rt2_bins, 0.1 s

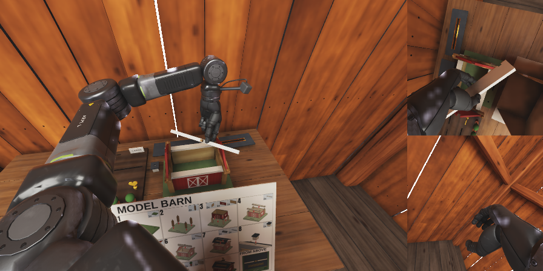R 409 -371 1291, 49 9 -86, 85 15 50, 40, tips 15 20 124, 21 74 125, 4 74 125, -12 75 122, -27 77 109. L 387 260 1067, -71 -11 -70, -69 -11 72, 31, tips 17 -46 122, 22 -93 128, 2 -91 127, -10 -40 66, -22 -39 60. Base. Head 35 42. Camera 66 47 1437, 60 43 -67, 57 -82 -1

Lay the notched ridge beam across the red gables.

0 128 128 128 128 128 128 149 128 128 128 128 128 128 128 128 128 128 128 128 128 128 128 130 133 128 124 142 144 212 128 128 128 128 128 128 128 128 128 128 128 128 128 128 128 128 128 128 128 128
